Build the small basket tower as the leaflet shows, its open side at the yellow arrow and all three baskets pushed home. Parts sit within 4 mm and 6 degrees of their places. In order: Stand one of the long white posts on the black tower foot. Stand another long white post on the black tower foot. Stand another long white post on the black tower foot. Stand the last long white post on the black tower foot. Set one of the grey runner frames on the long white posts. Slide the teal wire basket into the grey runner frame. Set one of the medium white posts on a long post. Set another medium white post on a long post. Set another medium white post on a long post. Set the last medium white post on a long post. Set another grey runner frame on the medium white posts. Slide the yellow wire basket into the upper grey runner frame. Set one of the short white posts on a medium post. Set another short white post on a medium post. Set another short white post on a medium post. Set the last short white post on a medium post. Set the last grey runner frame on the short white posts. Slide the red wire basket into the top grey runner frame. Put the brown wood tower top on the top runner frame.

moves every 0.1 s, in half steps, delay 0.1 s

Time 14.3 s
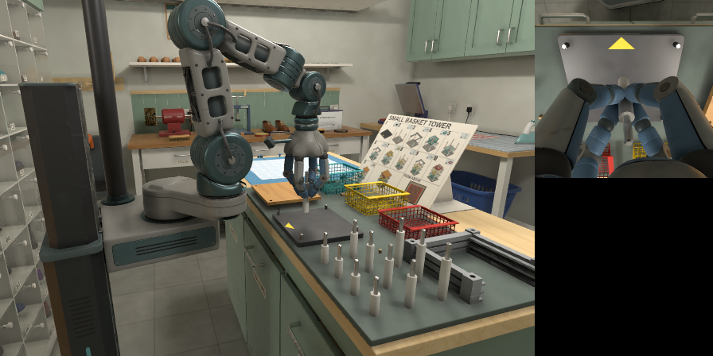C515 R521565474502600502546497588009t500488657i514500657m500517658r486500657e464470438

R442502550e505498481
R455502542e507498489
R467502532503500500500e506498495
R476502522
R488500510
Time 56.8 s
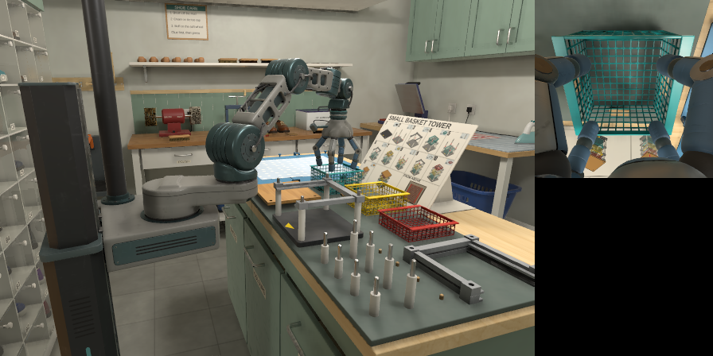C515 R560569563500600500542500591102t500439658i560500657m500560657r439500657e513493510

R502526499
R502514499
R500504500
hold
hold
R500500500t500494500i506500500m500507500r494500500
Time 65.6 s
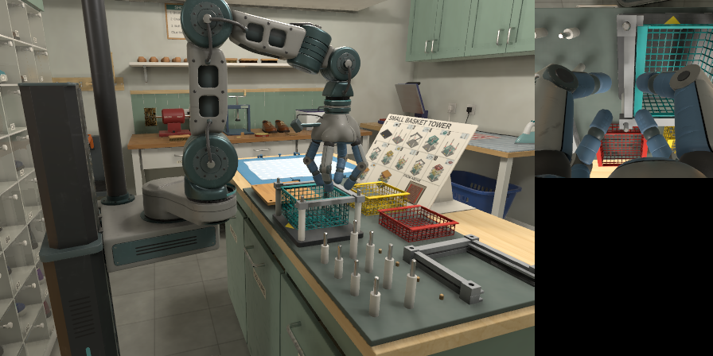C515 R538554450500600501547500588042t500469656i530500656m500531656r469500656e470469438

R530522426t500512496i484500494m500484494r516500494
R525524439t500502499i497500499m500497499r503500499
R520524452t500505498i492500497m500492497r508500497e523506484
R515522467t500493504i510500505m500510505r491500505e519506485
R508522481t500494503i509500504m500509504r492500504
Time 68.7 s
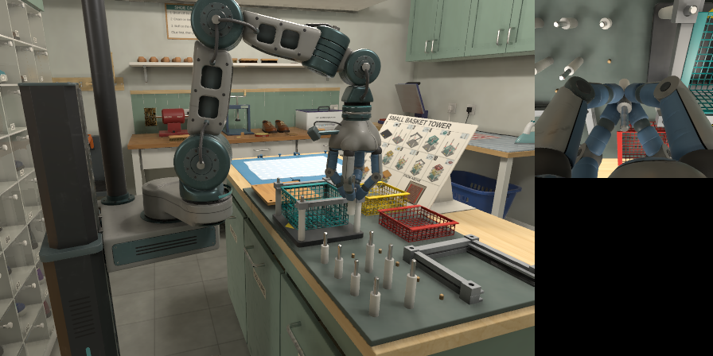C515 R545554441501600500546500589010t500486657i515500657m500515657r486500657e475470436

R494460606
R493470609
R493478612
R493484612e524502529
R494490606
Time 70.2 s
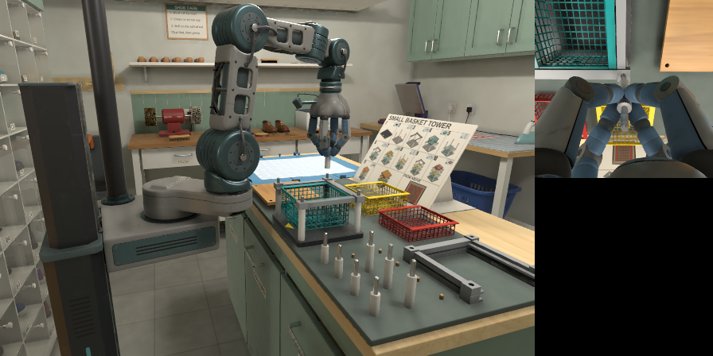C515 R542544500500600500546500589010t500486657i515500657m500515657r486500657e484470456

R500506497502500499500
R500512497500500497500
R499516498500500497500
R498516501
R499516498
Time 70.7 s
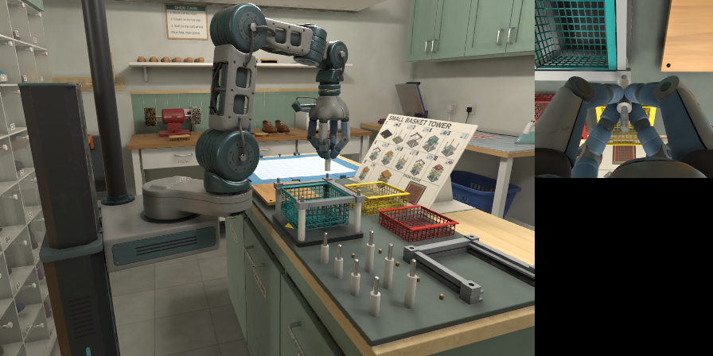C515 R542546500502600501546498589010t500486657i515500657m500515657r486500657e484470456

R502516499
R500516500
R500512500
R500510500
R500508500
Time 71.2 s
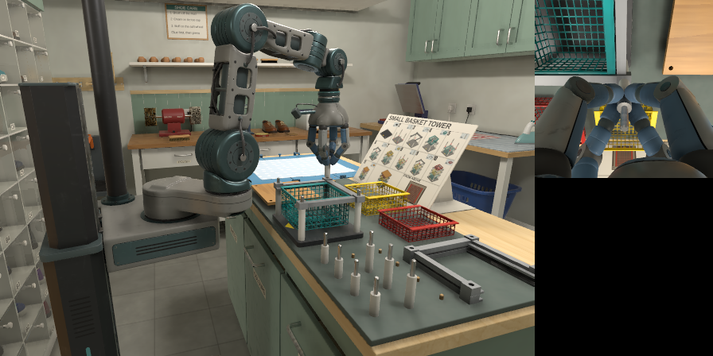C515 R541550499502600501546498589010t500486657i515500657m500515657r486500657e484470456

hold
R500502500
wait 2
Rt500506497i490500495m500490495r510500495
R500500500t500500501i500500501m500500501r500500501
Rt500498500i502500500m500502500r498500500
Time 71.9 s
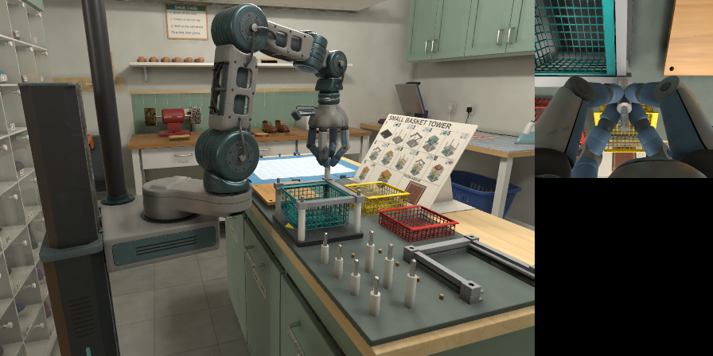C515 R542551499502600501546498589010t500486657i515500657m500515657r486500657e484470456

Rt500496500i504500500m500504500r496500500
Rt500489499i510500499m500510499r489500499
R500498500t500485499i515500499m500514499r485500499
R498480501t500489500i511500500m500510500r489500500
R500458500i506500500
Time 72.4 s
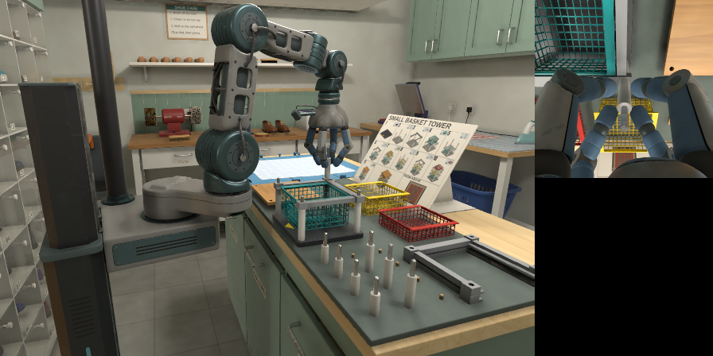C515 R541551499502600501546498589035t500473657i527500657m500527657r473500657e484470456

R500436500t500499501i501500501
R501426492
R504446458
R510478420
R512508397
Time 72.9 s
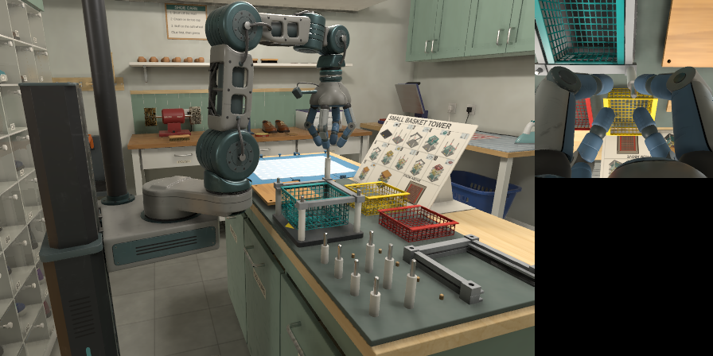C515 R542536494502600501546498589040t500470658i530500658m500529657r470500657e481470454

R511524393500500503500
R511532396
R513534396
R513536396
R512536397e498502466
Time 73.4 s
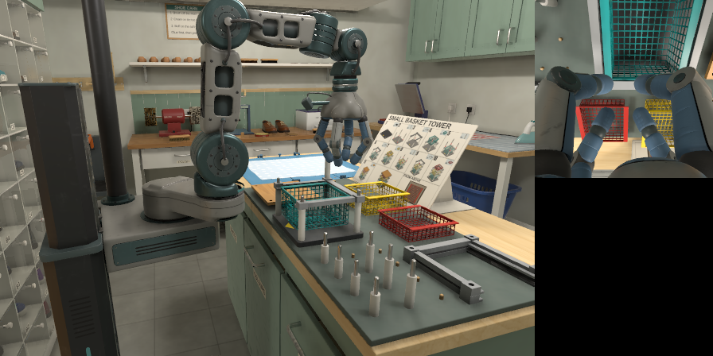C515 R545543465501600501546498589040t500470658i529500658m500529657r470500657e476469444

R510538399
R509538397
R511540400498502501500
R513540402
R512536407497500500500
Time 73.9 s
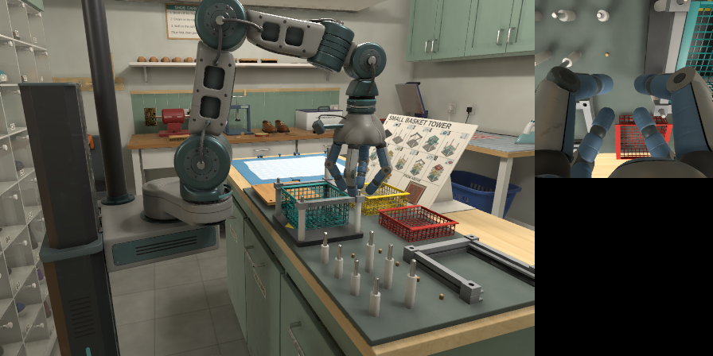C515 R548554438500600501546499589040t500470658i529500658m500529657r470500657e478470436

R508532418
R507528432
R507524445
R504516461
R501510473
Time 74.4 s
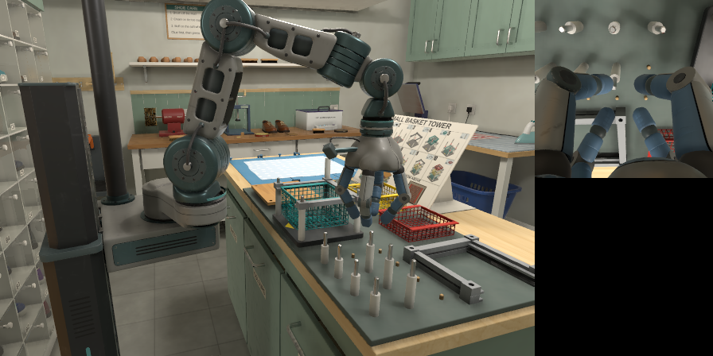C515 R550561419500600500546500589040t500470658i529500658m500529657r470500657e483472430

R501504486
hold
hold
hold
hold
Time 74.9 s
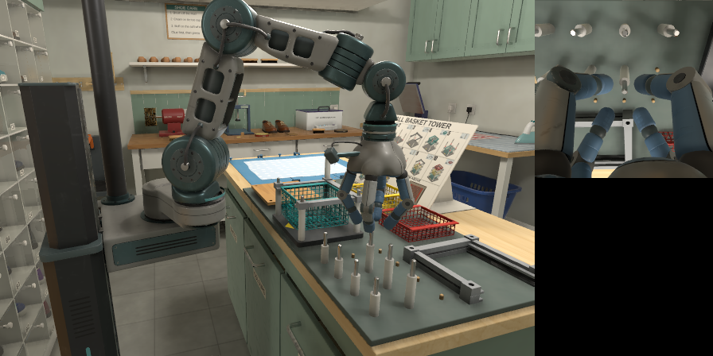C515 R551562416500600500546500589040t500470658i529500658m500529657r470500657e483473428

R501526502t500505500i494500500m500495500r505500500
R501550502
R500560500t500506500i494500500r505500500
R498556501500500500500t500506500i494500500m500495500r505500500
R497546500t500506500i494500500m500495500r505500500
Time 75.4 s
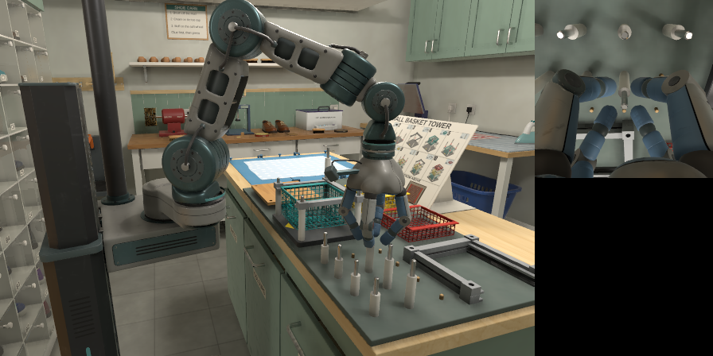C515 R551572416500600500546500589030t500476658i524500658m500525657r475500657e487474428

R500532500t500506500i494500500r505500500
R500516500t500506500i494500500m500495500r505500500
Rt500506500i494500500m500495500r505500500
Rt500506500i494500500m500495500r505500500
Rt500506500i494500500m500495500r505500500
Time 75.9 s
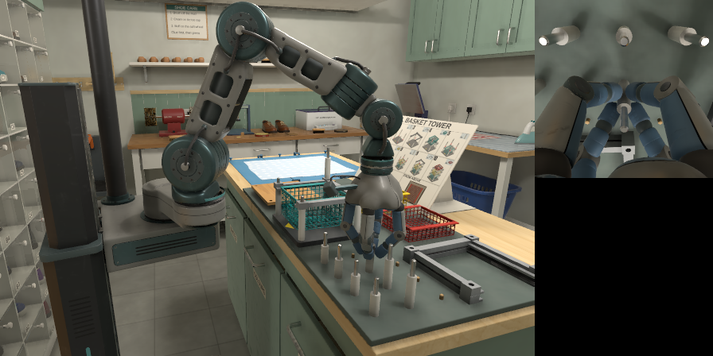C515 R550578417500600500546500589014t500485658i515500658m500518657r482500658e490475427

R500498500t500503498i495500497m500496498r504500498
R500488500t500508495i488500493m500488494r512500494
R500472500t500513492i480500488m500481489r519500489
R498454501t500514492i478500487m500479488r521500488
R496442508i479500487
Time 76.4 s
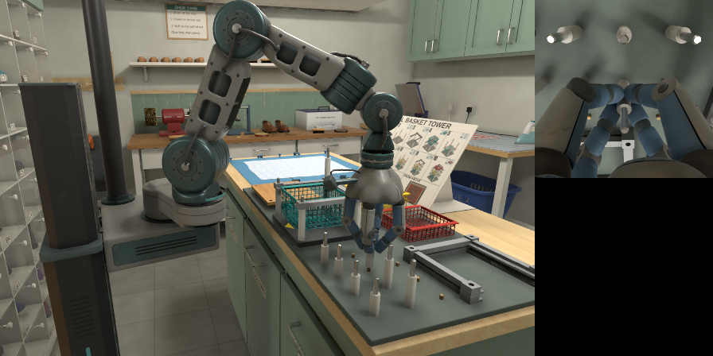C515 R550574417500600500546500589010t500487657i513500658m500516657r484500657e488475428

R483432527
R468426549e443482516
R456430569r520500488e434484518
R449442580
R446452588
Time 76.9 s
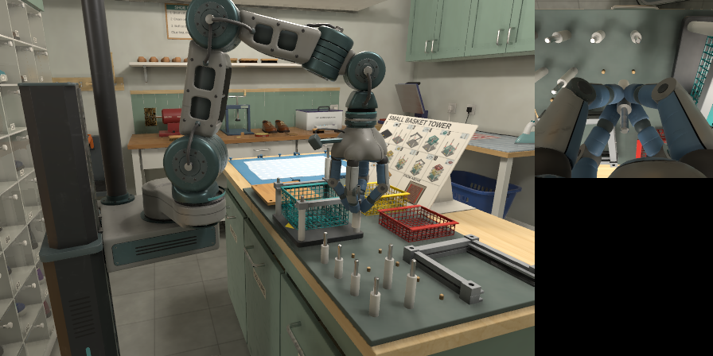C515 R543556428501600500546500589010t500487657i513500657m500516657r484500657e476470431

R443458591
R441464592503500500500
R441470595
R439474596
R439476596
